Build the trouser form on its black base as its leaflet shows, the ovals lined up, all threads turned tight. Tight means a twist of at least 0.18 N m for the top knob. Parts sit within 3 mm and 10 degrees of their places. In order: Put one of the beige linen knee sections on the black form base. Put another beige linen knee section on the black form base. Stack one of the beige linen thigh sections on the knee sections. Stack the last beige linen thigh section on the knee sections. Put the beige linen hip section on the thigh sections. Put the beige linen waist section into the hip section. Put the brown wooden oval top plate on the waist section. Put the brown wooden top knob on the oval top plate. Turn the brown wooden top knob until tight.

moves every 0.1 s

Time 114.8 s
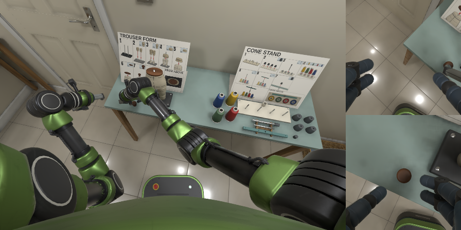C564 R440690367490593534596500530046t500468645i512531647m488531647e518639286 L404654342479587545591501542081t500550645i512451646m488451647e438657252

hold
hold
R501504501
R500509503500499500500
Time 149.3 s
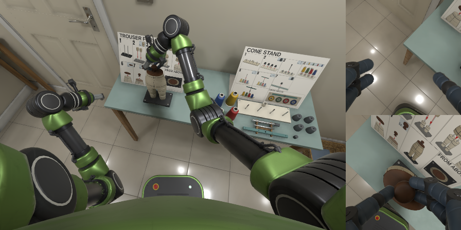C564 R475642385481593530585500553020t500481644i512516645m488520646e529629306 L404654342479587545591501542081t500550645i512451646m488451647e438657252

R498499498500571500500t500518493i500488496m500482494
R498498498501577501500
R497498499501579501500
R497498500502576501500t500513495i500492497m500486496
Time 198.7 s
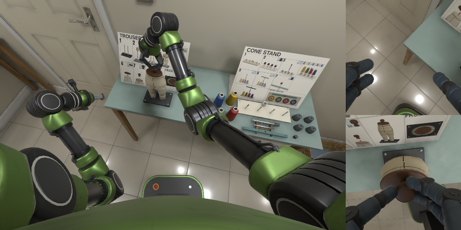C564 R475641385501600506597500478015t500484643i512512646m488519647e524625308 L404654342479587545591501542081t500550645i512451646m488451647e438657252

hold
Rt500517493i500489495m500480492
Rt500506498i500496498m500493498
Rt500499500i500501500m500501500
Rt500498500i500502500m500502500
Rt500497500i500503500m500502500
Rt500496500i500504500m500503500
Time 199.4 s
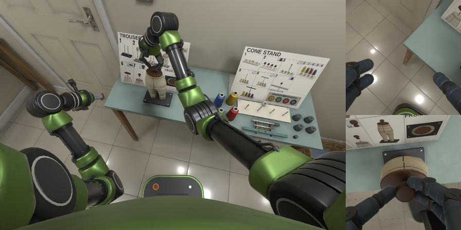C564 R475641385501600505597500477020t500481644i512514646m488522647e524625308 L404654342479587545591501542081t500550645i512451646m488451647e438657252

Rt500487501i500517500m500510499
Rt500489501i500519500m500508499
Rt500493501i500516500m500505500
Ri500505501
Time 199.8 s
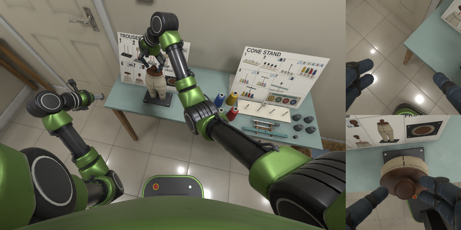C564 R475641385501600505597500477044t500470645i512532646m488530646e524625308 L404654342479587545591501542081t500550645i512451646m488451647e438657252

Rt500499501i500499501
R501494498503499500500i500497500
R501488497506499499500
R502477495511498498500
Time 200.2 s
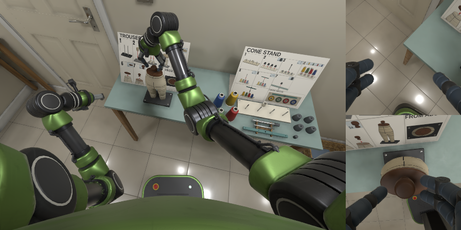C564 R474640385501600508597500478045t500469646i512531646m488530647e524625307 L404654342479587545591501542081t500550645i512451646m488451647e438657252

R504469491516498497500i500499500
R509462482519497496500
R513459474521497495500
R516460468520497495500
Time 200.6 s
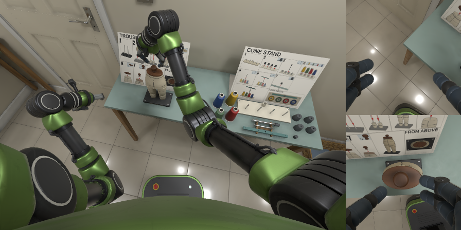C564 R476630381505596527598501481044t500469646i512530646m488530647e523629303 L404654342479587545591501542081t500550645i512451646m488451647e438657252

R518463468519497496500
R515470472515498497500
R512479480511499498500
R507488487
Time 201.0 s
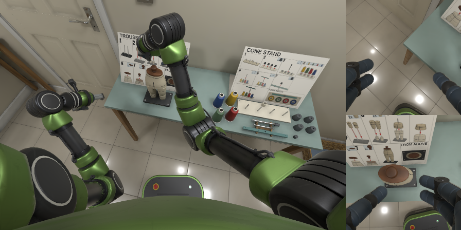C564 R481619373507590544599501483044t500469646i512530646m488530647e523635297 L404653342479587545591501542081t500550645i512451646m488451647e438657252

R504494494503500499500
R502497497
hold
hold
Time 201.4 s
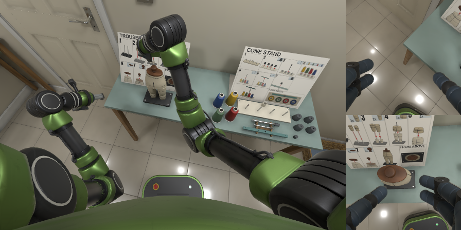C564 R482618372508588546599500484044t500469646i512530646m488530647e523635296 L404654342479587545591501542081t500550645i512451646m488451647e438657252

hold
hold
hold
hold
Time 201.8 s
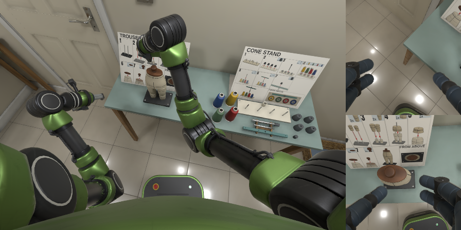C564 R482618372508588546599500483044t500469646i512530646m488530647e523635296 L404654342479587545591501542081t500550645i512451646m488451647e438657252

hold
hold
hold
hold
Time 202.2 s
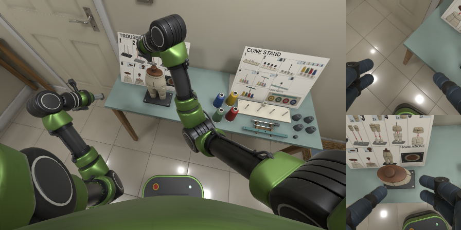C564 R482618372508588546599500483044t500469646i512530646m488530647e523635296 L404654342479587545591501542081t500550645i512451646m488451647e438657252

done
